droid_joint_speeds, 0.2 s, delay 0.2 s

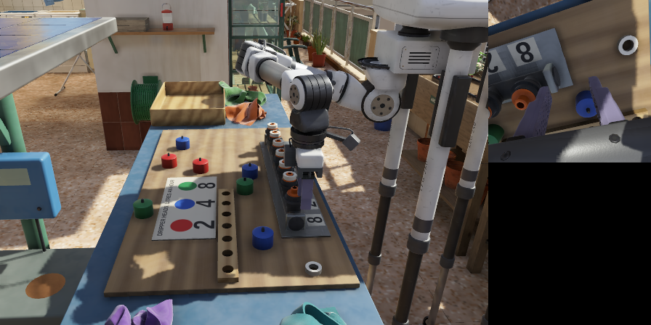R joints 1 108 -83 112 -71 90 -69, 475 374 121, -1 -1 -100, -2 100 -1, 46. Torso joints 583. Base. Camera 576 1125 548, 3 -91 -42, -100 -3 0

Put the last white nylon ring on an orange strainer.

[-0.52, -0.15, -0.28, -0.49, -0.19, -0.10, -0.03, 0.58, 0.000, 0.000, 0.000, 0.00]
